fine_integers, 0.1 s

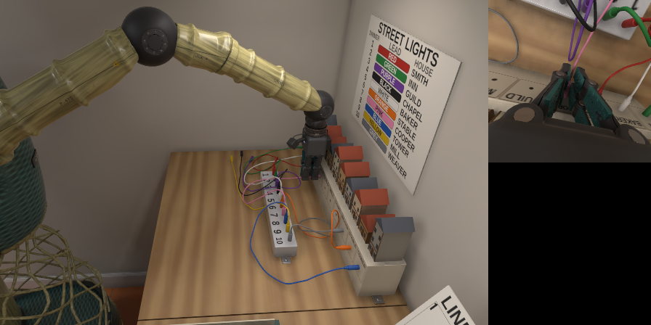R 969 -157 83, 1 1 -100, 25 97 1, 9. Base. Camera 483 -939 718, 27 79 -55, 95 -32 1
96856,-15683,8336,3913,31048,113,941,0,0,0

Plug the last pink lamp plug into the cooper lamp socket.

96891,-15656,8298,3891,30913,106,1960,13,2,0
